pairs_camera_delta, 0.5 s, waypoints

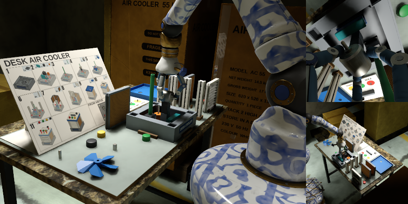R 50 -24 1007, -5 93 37, -100 -5 -1, 47, tips 0 -34 146, 23 14 146, -29 17 147. Base. Camera 437, 6 -95 -32

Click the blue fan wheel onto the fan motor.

position x=+1 y=-22 z=-7 grip=+17 thumb thumb_x=+0 thumb_y=-6 thumb_z=+0 index index_x=+10 index_y=+6 index_z=+0 middle middle_x=-6 middle_y=+3 middle_z=+0 | base forward=+0 left=+0 turn_left=+0.0
